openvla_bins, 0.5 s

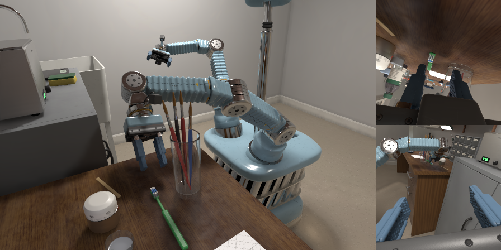R -145 -324 1232, 2 49 -87, -94 -27 -18, 94. L -85 94 602, 29 88 -37, 88 -10 46, 40. Camera 391, -5 -90 -43

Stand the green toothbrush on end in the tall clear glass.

128 128 128 128 128 128 255 129 143 108 123 146 119 109
